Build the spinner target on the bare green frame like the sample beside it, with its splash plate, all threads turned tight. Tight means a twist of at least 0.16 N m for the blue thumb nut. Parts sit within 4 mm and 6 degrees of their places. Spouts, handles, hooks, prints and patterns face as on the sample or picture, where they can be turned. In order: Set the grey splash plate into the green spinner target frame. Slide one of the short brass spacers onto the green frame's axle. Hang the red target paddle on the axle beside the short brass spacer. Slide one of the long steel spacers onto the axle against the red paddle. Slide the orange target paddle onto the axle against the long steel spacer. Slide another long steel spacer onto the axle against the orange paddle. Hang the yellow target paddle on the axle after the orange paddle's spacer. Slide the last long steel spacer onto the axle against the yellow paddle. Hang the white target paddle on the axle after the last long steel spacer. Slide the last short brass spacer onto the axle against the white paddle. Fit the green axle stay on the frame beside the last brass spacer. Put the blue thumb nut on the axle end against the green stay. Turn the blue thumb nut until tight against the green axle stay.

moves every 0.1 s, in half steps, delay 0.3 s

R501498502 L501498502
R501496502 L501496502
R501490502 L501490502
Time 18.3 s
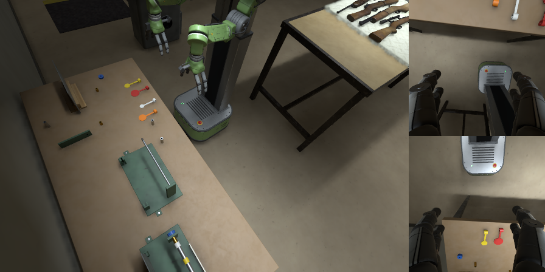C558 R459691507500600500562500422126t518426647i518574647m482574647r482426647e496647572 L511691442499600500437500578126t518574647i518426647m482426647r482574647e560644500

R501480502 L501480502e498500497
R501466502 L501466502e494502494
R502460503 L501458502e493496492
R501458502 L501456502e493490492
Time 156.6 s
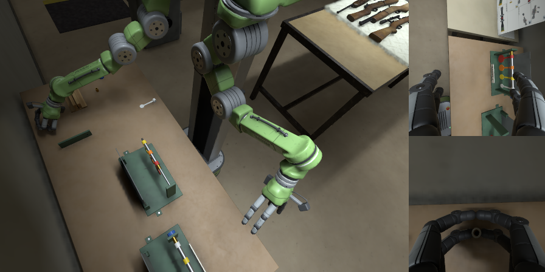C558 R336728387444575463445500583000t519492631i518506631m482513631r482485631e435649438 L569668280483586451422458454126t518574647i518426647m482426647r482574647e540640371

R501492502t500501498i500495497m500495498r500505498
R501478502
R501466502
R501452502
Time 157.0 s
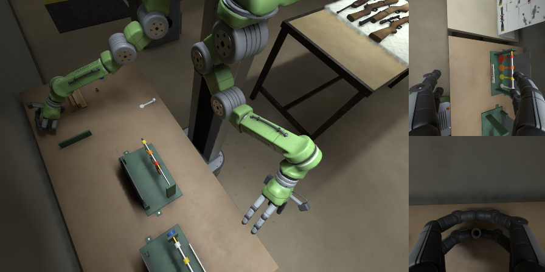C558 R336728387444575463445500583000t519492630i518505630m482513630r482486630e435649438 L569668280483586451422458454126t518574647i518426647m482426647r482574647e540640371

R501448502
R501458502
R500472500
R500486500
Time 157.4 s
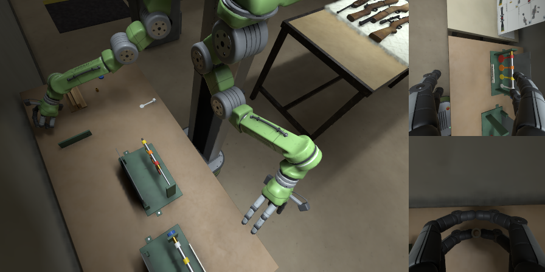C558 R336722387444574463445500583000t519492630i518505630m482512630r482486630e437648439 L569668280483586451422458454126t518574647i518426647m482426647r482574647e540640371

hold
hold
hold
R514494503495500499500
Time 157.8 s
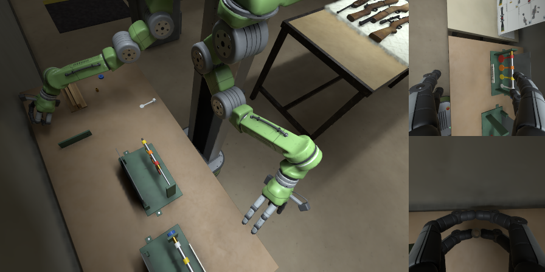C558 R336715386444574463445500583000t519492630i518505630m482512630r482486630e438647440 L569668280483586451422458454126t518574647i518426647m482426647r482574647e540640371

R527488502488500496500
R549482496477502493500i500497499
R563474485467504492500t500501499
R576476475461506489500
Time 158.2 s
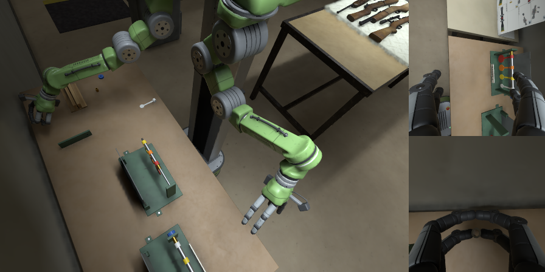C558 R337715387445574462445502583000t519492630i518505630m482512630r482486630e441648441 L569668280483586451422458454126t518574647i518426647m482426647r482574647e540640371

R572476468461506489500
R555484471469504491500
R533490480478500495500i500498498
R514496489
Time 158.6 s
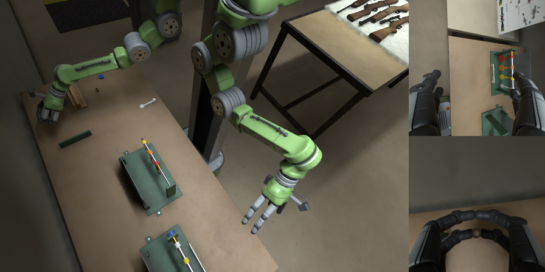C558 R350710382448567447449525582000t519492630i518504631m482512630r482487630e453651446 L569668280483586451422458454126t518574647i518426647m482426647r482574647e540640371

R503500498496500498500
R501498502
hold
hold
